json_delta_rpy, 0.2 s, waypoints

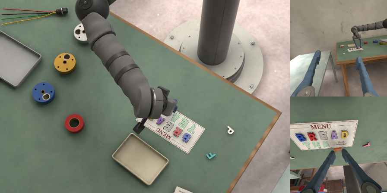R 462 -409 861, -30 33 -89, -74 -67 0, 23. L 416 105 1029, 56 -83 -7, -80 -51 -32, 124. Camera 1026 -619 2265, -39 10 -91, 33 94 -4

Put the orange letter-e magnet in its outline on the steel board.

{"right": {"position": {"x": 10.0, "y": -4.9, "z": 0.0}, "rotation": {"roll": -0.3, "pitch": -0.4, "yaw": 13.0}, "grip": 0.11}, "left": {"position": {"x": -0.1, "y": 0.0, "z": 0.1}, "rotation": {"roll": 0.0, "pitch": 0.0, "yaw": -0.1}}}
